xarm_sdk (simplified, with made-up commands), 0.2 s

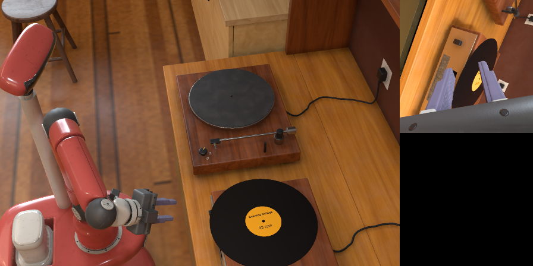R 312 -251 173, 76 32 -56, 32 57 76, 35. Camera 293 -1182 1481, 8 67 -74, 99 -15 -3
arm.set_servo_cartesian([311.8, -251.4, 173.1, 126.7, 19.2, 126.7])
arm.set_gripper_position(274)

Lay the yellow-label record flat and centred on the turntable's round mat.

arm.set_servo_cartesian([322.1, -260.6, 159.0, 114.8, 16.5, 115.0])
